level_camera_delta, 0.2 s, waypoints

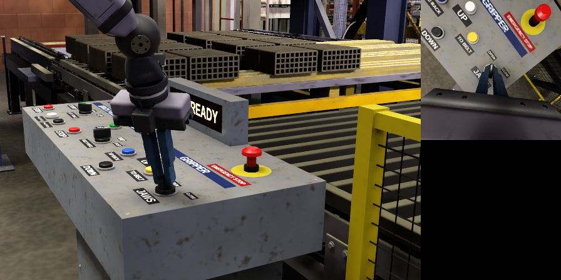R -82 325 950, 11 94 31, 95 -1 -32, 12. Camera 1309, 0 26 97, 100 0 0

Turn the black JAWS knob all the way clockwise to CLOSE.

R499500500499497499488
